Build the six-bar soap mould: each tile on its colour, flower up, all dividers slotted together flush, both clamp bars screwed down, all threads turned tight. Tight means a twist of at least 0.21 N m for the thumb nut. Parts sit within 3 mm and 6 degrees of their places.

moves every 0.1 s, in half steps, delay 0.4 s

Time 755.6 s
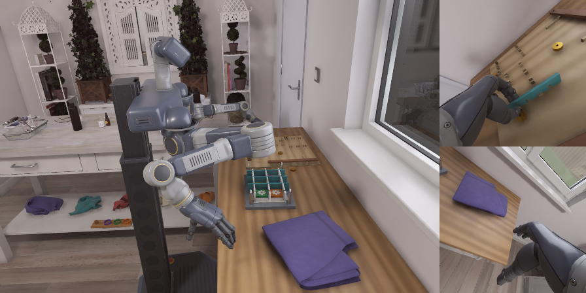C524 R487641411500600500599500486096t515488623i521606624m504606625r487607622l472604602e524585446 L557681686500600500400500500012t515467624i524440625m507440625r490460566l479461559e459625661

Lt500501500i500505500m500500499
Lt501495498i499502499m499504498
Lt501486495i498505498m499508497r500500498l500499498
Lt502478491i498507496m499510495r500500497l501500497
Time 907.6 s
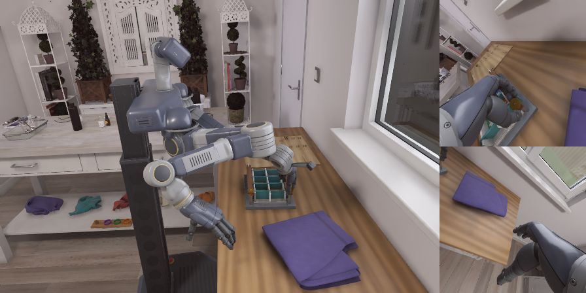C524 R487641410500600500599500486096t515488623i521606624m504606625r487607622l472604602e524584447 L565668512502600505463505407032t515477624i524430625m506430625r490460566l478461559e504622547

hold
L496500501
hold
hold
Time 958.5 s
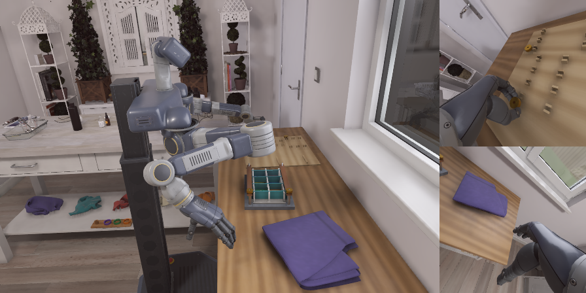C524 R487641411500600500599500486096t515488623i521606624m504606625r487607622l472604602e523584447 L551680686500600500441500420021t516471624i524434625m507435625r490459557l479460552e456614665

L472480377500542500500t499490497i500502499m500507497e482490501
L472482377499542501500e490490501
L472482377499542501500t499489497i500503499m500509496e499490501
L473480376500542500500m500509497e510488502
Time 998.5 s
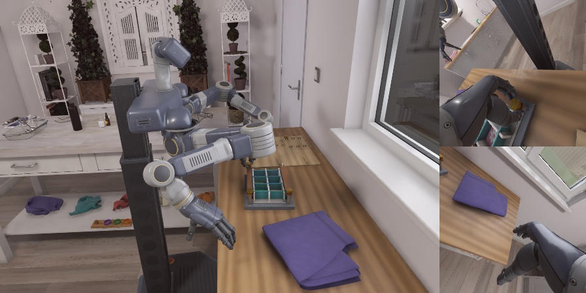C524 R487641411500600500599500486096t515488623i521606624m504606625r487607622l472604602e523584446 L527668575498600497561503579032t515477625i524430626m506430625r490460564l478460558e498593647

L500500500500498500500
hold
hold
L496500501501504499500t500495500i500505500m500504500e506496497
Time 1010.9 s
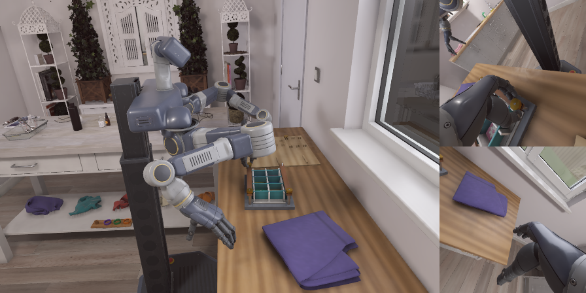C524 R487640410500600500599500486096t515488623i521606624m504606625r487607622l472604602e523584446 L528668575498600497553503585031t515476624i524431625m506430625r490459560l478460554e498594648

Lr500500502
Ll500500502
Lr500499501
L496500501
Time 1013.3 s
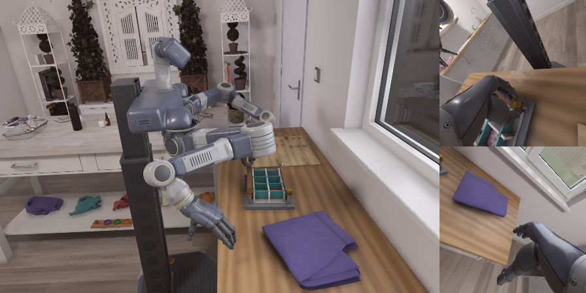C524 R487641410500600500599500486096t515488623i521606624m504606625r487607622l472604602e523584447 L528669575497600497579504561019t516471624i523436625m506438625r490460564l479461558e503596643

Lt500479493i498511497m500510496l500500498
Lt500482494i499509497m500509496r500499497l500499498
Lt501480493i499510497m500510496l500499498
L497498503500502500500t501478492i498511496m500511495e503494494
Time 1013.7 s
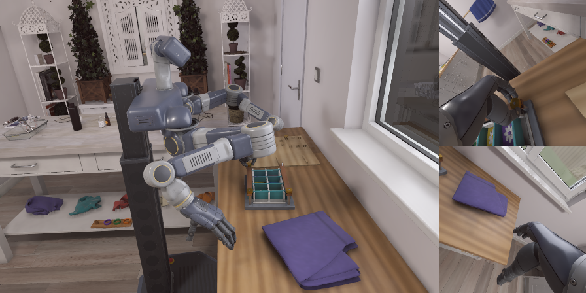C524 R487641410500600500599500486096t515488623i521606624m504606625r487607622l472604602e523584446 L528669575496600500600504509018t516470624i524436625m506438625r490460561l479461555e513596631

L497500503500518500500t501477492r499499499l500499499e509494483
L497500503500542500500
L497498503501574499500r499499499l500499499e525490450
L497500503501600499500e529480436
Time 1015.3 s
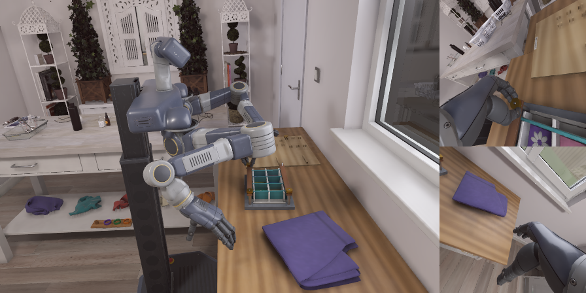C524 R487641410500600500599500486096t515488623i521606624m504606625r487607622l472604602e523584447 L527669575497600504556505417018t517471624i523436625m506439625r490457556l478458551e520590614

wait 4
Lt497478492
L500498503500492500500t498489497i499505499m500505498
L500498506499480499500t500501500i500499500m500499500
L500498506499466499500t501502500i500498500m500499500
L500498503500450500500t501502500i500497500m500498500e497512514
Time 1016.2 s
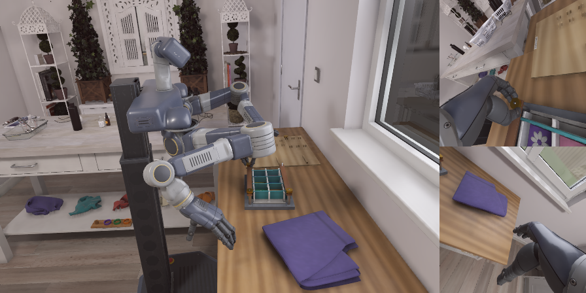C524 R487641410500600500599500486096t515488623i521606624m504606625r487607622l472604602e523584447 L527669575497600504556505417018t516471624i523436625m505438625r490457556l478458551e520590614

L500498503500424500500t501503500i500496500m500497500e490512528
L497500503500404500500t500504500m500493500r500501502l500501502
L497500503500396500500m501494500r500501503l500501503e475520558
L497500503499396499500t499501500i500499500m501496500r500502507l501502506e466512566
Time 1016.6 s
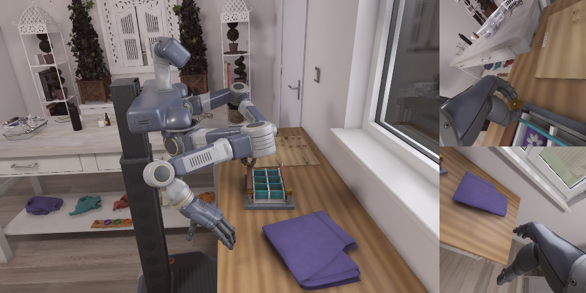C524 R487641410500600500599500486096t515488623i521606624m504606625r487607622l472604602e523584447 L528669576497600503571504430023t516473624i523434625m505436625r490457556l478458551e519591616

L497500503499396499500r500500505l501501503e457504572
L497498503499396501500i500499500r500501503
L499498501500394500500r500500502l500500502e434502579
Re504502504 L496500501499394499500r500500502
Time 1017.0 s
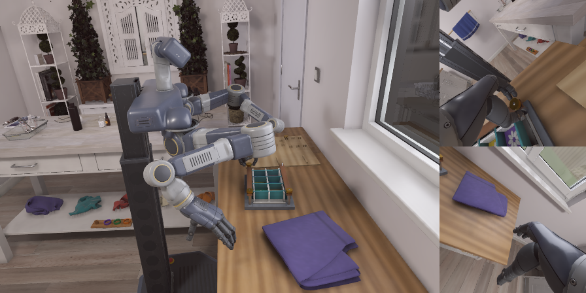C524 R487641410500600500599500486096t515488623i521606624m504606625r487607622l472604602e523584447 L528669576496600500600504505032t516477624i523431625m506430626r490459559l478460554e513595630

L497498503499396499500r500500502
L497498503499404499500r500500502l500500502
L496500501497440500500r500500502e452490533
L497498500r500500502
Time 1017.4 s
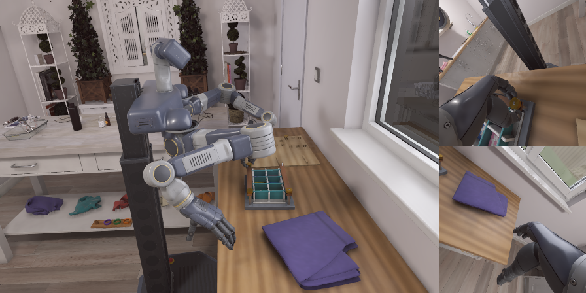C524 R487641410500600500599500486096t515488623i521606624m504606625r487607622l472604602e523585447 L528669576497600497565504576032t515477624i523430625m506429626r490459563l478460557e499595647

L499500499500498500500
hold
Ll501501501
Lt500497501i500503501m500505500
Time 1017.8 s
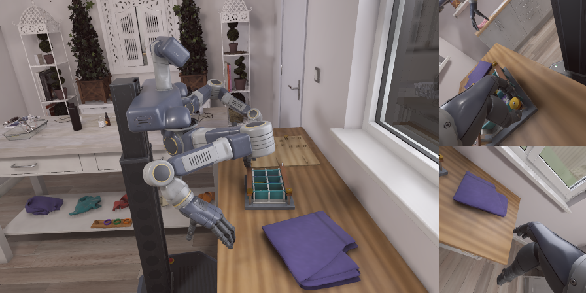C524 R487641411500600500599500486096t515488623i521606624m504606625r487607622l472604602e523584446 L528668576499600495524505597032t515477624i523430625m506429626r490459565l478460559e488592655

L496500501500504500500t500496501
L499500501501510499500t500496500i500505500m500506500
L500500500501522499500t500494500i500507500m500505500
L497500500500534500500t500495499i500504499m500502499
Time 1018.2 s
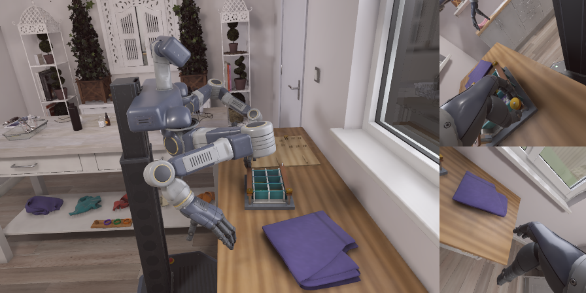C524 R487641411500600500599500486096t515488623i521606624m504606625r487607622l472604602e523584446 L528668575499600495524505597032t515476624i523430625m506429626r490459566l478461559e488592655

L497500500500550500500t501483495i499508498m500508497r500500498l500499498e541512471
L499500501500566500500t502471489i498513495m499513494r500500497l501500497
L499498499501580501500t501470488i498514495m499514494l501500497e563512445
L497498500501588501500i498516494r500500497l501500497e566502432
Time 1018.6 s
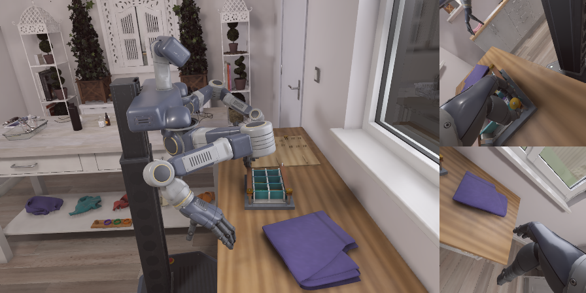C524 R487641411500600500599500486096t515488623i521606624m504606625r487607622l472604602e523584446 L528669576499600496539504592022t516472625i524436626m506436626r490459566l479461560e492594653

L494498500500590500500t497472489r500500497
L496496501501584499500t496474490i498515495m501510496l500500498e550500436
L494498503501552501500t494475490m501509496r500500497l500500498
L496498504501518501500t493477491i498514495m501507496l500500498
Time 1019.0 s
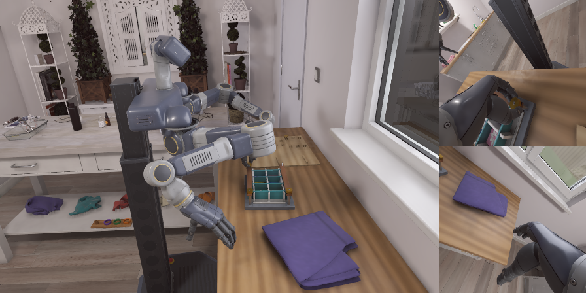C524 R487641410500600500599500486096t515488623i521606624m504606625r487607622l472604602e523584446 L528669575497600497583504555017t520469624i523436625m505438624r490460563l479461556e505596641

L494498505t492478492i498513496m501506497r500499497l500499498
Lt491480493m501505498r500499497l500499498
L494498505500508500500t490481493i499512496
L493498507500540500500m501504498r500499498l500499499e517490471
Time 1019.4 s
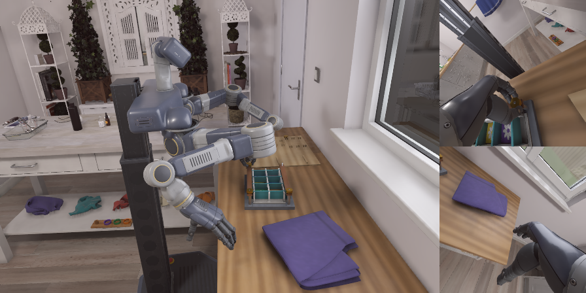C524 R487641410500600500599500486096t515488623i521606624m504606625r487607622l472604602e523584446 L528669575496600499598505519017t521469624i524436625m505440624r490460560l479461554e512596632

L493498507501568499500t490482494i499511497l500499499e525486456
L493498507501550499500t490482494i498510497r499499499e517490468
Lt490481493r499499499e506498489
L494498505500504500500
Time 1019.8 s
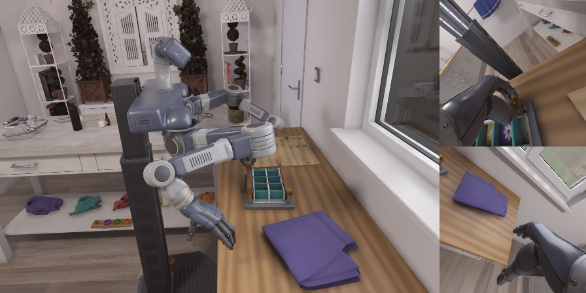C524 R487641410500600500599500486096t515488623i521606624m504606625r487607622l472604602e523584446 L528669575496600499599504512017t520470624i524436625m505439625r490459557l479460552e512596632

Li499507498m501507497
L494498497500506500500
L493498495499536501500t495478492m500508497r500499500
L493500495499560501500e516492464
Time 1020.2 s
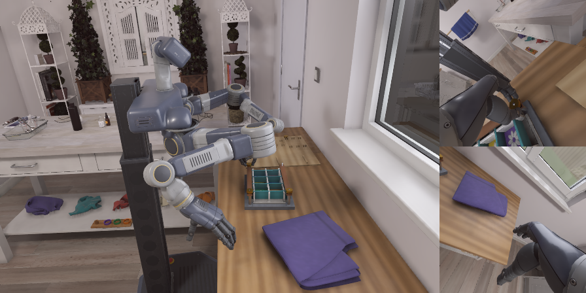C524 R487641411500600500599500486096t515488623i521606624m504606625r487607622l472604602e523584446 L528669576496600501599504484018t516471624i524439625m506437625r490458556l478459551e515594626

L493500495499546501500
L493498495t490478492i498508497
Lt489477492m501509497
Lt488477491
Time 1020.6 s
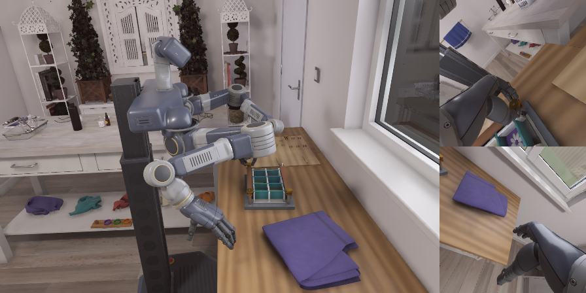C524 R487641411500600500599500486096t515488623i521606624m504606625r487607622l472604602e523584446 L528669576496600502594505467018t518471624i524438625m506437625r490457556l478459551e516594624

L496498501500500500500t488476491i499509497
hold
hold
hold
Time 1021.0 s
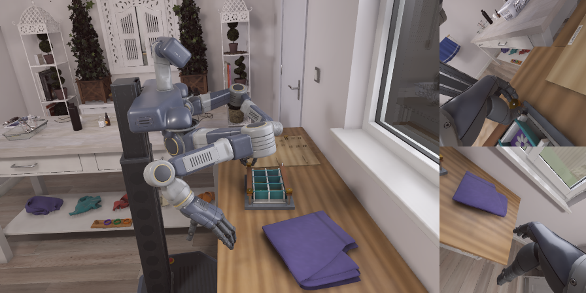C524 R487641411500600500599500486096t515488623i521606624m504606625r487607622l472604602e523584446 L528669576496600502589505454018t520470624i524438625m506437625r490457556l478459551e518593620

L497500503500500500500
hold
hold
Lt488477491m501511495
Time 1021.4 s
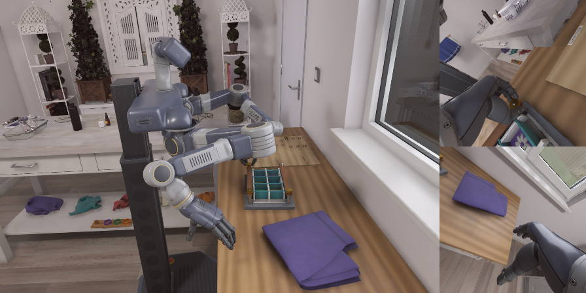C524 R487641410500600500599500486096t515488623i521606624m504606625r487607622l472604602e523584446 L528669576495600503589505455017t520470624i524439625m506436626r490457556l478459551e518593620

L499500501500500500500
hold
hold
Li498507498m500511496
hold
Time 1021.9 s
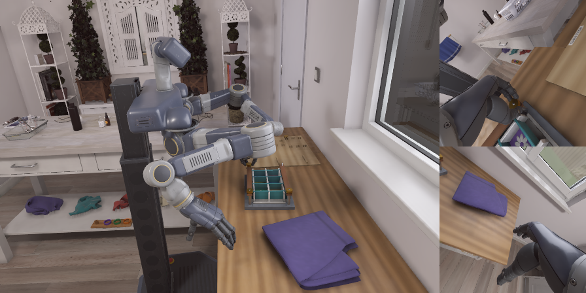C524 R487641410500600500599500486096t515488623i521606624m504606625r487607622l472604602e523584446 L528669576495600503589506455017t520470624i524439625m506436625r490457556l478459551e518593620

L494498497t491478492i499504499m499513495
hold
hold
L488498492496492498500t496483494i500502499m499512495
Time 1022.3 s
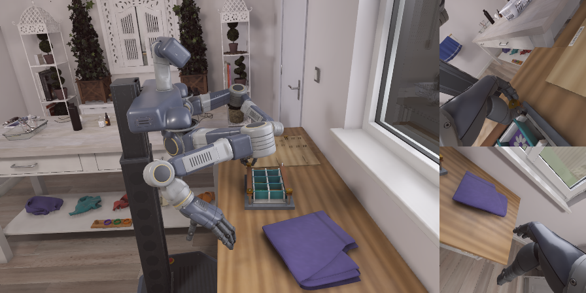C524 R487641411500600500599500486096t515488623i521606624m504606625r487607622l472604602e523584447 L529669577495600504590506456016t516469624i523441624m507434626r490457556l478459551e518593620

L486498491496482498500t497492497i500501499m500505498
L488498490497476500500t499500500i500499500m500499500
L489498491497474500500t499501500i500498500m500498500
L490498492497478500500t499501500i500497501m499497500
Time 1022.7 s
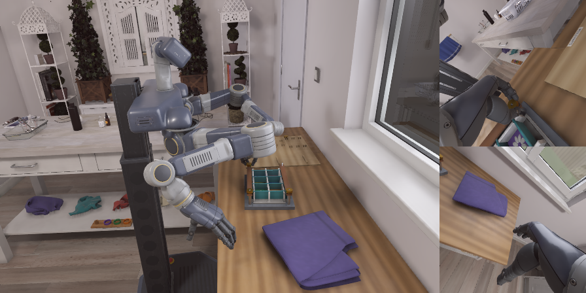C524 R487641411500600500599500486096t515488623i521606624m504606625r487607622l472604602e523584446 L529669577495600504589506456016t515468624i523442624m507434626r490457556l478459551e518593620

L493498493499484501500t498502499i499497500m500496500e497498506
L496494496t497507499i500489501m500491500r500502503l500500502
L497490500t496508499i500486500m499494499r500501503l500501503
L499484501499498499500i500490500r500502507l501502506
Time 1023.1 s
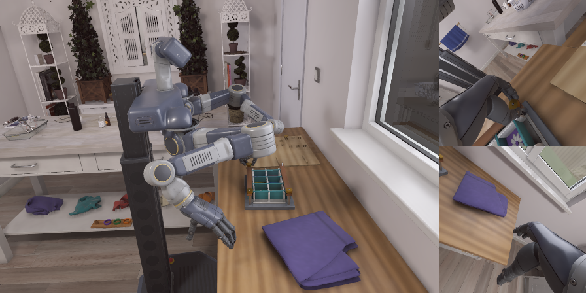C524 R487641411500600500599500486096t515488623i521606624m504606625r487607622l472604602e523584446 L528669576496600502596504471021t517472625i524440624m508433626r490457556l478459551e516594624

L499480501t500502500
L497476503500500500500r500500504l500500503
L497474503r500500502l500500502
L499476501r500500502l500500502
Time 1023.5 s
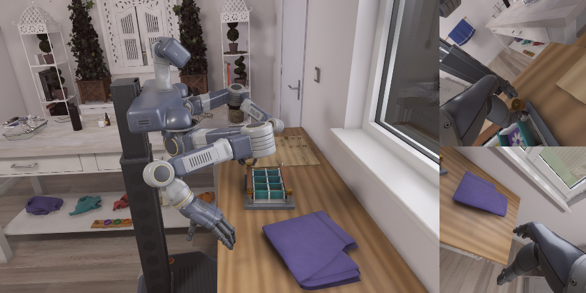C524 R487641410500600500599500486096t515488623i521606624m504606625r487607622l472604602e523584446 L527667575495600501597505478037t515479624i524429625m507426626r490458558l478459553e516594624

L499482501
L499490501
L499494501r500501501l501500501
hold
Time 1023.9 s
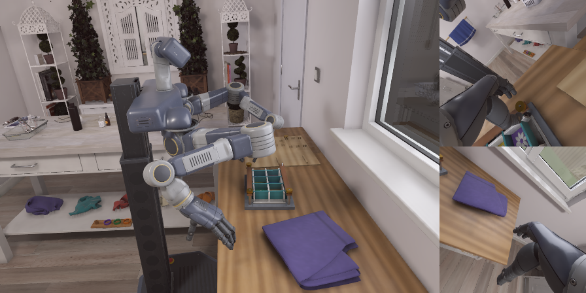C524 R487641410500600500599500486096t515488623i521606624m504606625r487607622l472604602e523584446 L527662575495600501597505478041t515481624i524425625m506425625r490459564l478460558e515591625

hold
hold
hold
hold
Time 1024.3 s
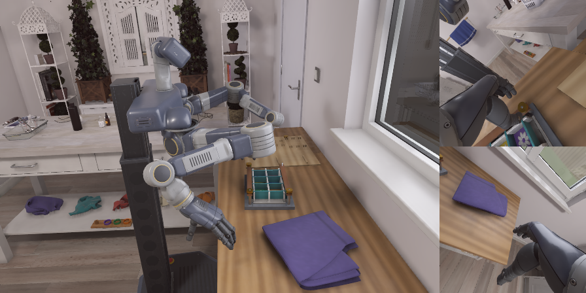C524 R487641410500600500599500486096t515488623i521606624m504606625r487607622l472604602e523584446 L527660575496600501597505478041t515481624i524425625m506425625r490459565l478461559e515590626

L499498501
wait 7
Le501516501
Le498536510
L498500504500496500500t500499500
L500500506500490500500t501489499i500504500m500505499r500500499l500500499
L501500504501478499500t500499500i500500501m500501500r500499500l500501500
